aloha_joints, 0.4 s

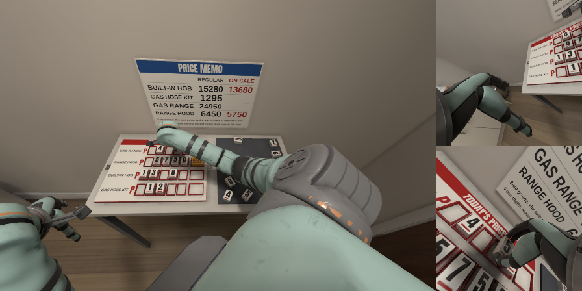R joints 29 24 -17 88 31 -108 99, 538 -302 52, 0 0 -100, 71 -71 0, 36, tips 13 15 104, 18 64 105, 4 64 105. L joints 26 -8 -21 131 57 -165 91, 396 82 218, 0 0 -100, -100 0 0, 81, tips 13 10 103, 18 -89 104, 3 -90 105. Torso joints 305. Base. Head -47 47. Camera 81 -59 631, 42 -50 -76, -73 -69 5
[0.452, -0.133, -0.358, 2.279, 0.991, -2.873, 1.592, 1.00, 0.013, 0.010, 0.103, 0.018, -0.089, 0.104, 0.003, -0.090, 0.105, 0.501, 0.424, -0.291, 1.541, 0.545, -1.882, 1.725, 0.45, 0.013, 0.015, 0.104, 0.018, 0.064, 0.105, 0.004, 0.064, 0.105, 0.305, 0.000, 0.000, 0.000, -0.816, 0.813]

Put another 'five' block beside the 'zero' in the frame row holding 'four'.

[0.452, -0.133, -0.358, 2.279, 0.991, -2.873, 1.592, 1.00, 0.013, 0.010, 0.103, 0.018, -0.089, 0.104, 0.003, -0.090, 0.105, 0.497, 0.421, -0.312, 1.497, 0.513, -1.826, 1.731, 0.27, 0.014, 0.023, 0.104, 0.018, 0.059, 0.105, 0.004, 0.061, 0.105, 0.305, 0.000, 0.000, 0.000, -0.816, 0.813]
